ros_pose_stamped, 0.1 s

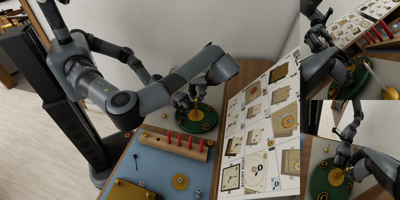R 503 -377 134, -1 -1 -100, -9 100 -1, 14, tips 17 31 123, 25 63 124, 6 62 124, -13 40 59. L 461 -353 37, 23 -52 -82, -34 75 -57, 5, tips 18 -30 105, 25 -61 109, 6 -44 75, -13 -40 67. Base. Camera 165 -822 629, 20 73 -66, 92 -38 -14
right_pose: {position: {x: 0.5034, y: -0.3774, z: 0.1344}, orientation: {x: 0.047, y: -0.999, z: 0.003, w: 0.005}}
right_gripper: {position: 0.0145}
right_thumb: {thumb_x: 0.0165, thumb_y: 0.0312, thumb_z: 0.1233}
right_index: {index_x: 0.0249, index_y: 0.0628, index_z: 0.1245}
right_middle: {middle_x: 0.0056, middle_y: 0.0616, middle_z: 0.1242}
right_ring: {ring_x: -0.0133, ring_y: 0.0402, ring_z: 0.0592}
left_pose: {position: {x: 0.4612, y: -0.3534, z: 0.0375}, orientation: {x: -0.200, y: 0.933, z: -0.292, w: 0.060}}
left_gripper: {position: 0.0053}
left_thumb: {thumb_x: 0.0175, thumb_y: -0.0303, thumb_z: 0.1051}
left_index: {index_x: 0.0252, index_y: -0.0606, index_z: 0.1090}
left_middle: {middle_x: 0.0056, middle_y: -0.0437, middle_z: 0.0753}
left_ring: {ring_x: -0.0131, ring_y: -0.0402, ring_z: 0.0668}
base: {forward: 0.0000, left: 0.0000, turn_left: 0.000}

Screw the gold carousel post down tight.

right_pose: {position: {x: 0.5037, y: -0.3782, z: 0.1351}, orientation: {x: -0.183, y: -0.983, z: 0.002, w: 0.004}}
right_gripper: {position: 0.0000}
right_thumb: {thumb_x: 0.0175, thumb_y: 0.0423, thumb_z: 0.1208}
right_index: {index_x: 0.0249, index_y: 0.0588, index_z: 0.1235}
right_middle: {middle_x: 0.0056, middle_y: 0.0572, middle_z: 0.1225}
right_ring: {ring_x: -0.0133, ring_y: 0.0412, ring_z: 0.0573}
left_pose: {position: {x: 0.4622, y: -0.3527, z: 0.0318}, orientation: {x: -0.201, y: 0.932, z: -0.296, w: 0.060}}
left_gripper: {position: 0.0134}
left_thumb: {thumb_x: 0.0173, thumb_y: -0.0223, thumb_z: 0.1068}
left_index: {index_x: 0.0250, index_y: -0.0606, index_z: 0.1083}
left_middle: {middle_x: 0.0056, middle_y: -0.0437, middle_z: 0.0754}
